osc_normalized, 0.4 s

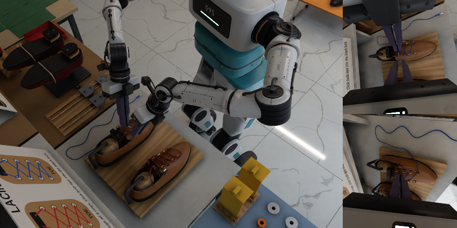R 562 48 135, 28 35 -89, -92 -18 -36, 4. L 549 112 137, 40 -27 -88, -92 -18 -36, 15. Base. Camera 737 679 1071, -29 -49 -82, -82 57 -4

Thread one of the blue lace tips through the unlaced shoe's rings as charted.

[0.061, -0.011, 0.037, -0.319, -0.070, -0.125, 0.99, 0.076, 0.011, -0.023, -0.363, -0.068, -0.148, 0.77, 0.000, 0.000, 0.000]
